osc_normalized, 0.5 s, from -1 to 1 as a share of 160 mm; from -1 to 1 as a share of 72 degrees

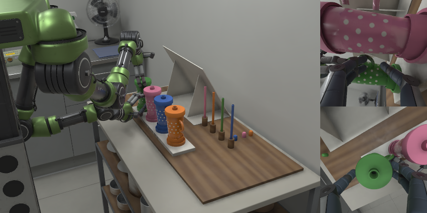R 510 352 1079, 16 -7 -99, -40 -92 0, 75, tips 0 -47 145, 12 45 147, -12 46 147. L 491 292 997, 93 33 14, 13 4 -99, 29, tips 0 24 146, 12 -23 147, -12 -23 147. Base. Camera -38 -1155 1698, 35 83 -43, 91 -40 -4

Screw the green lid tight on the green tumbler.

[-0.003, -0.007, 0.002, -0.002, 0.001, 0.411, -0.43, 0.000, -0.061, 0.001, 0.000, 0.056, 0.001, 0.000, 0.055, 0.001, 0.000, 0.000, 0.000, 0.000, 0.000, 0.000, 0.53, 0.000, 0.000, 0.000, 0.000, 0.000, 0.000, 0.000, 0.000, 0.000, 0.000, 0.000, 0.000]
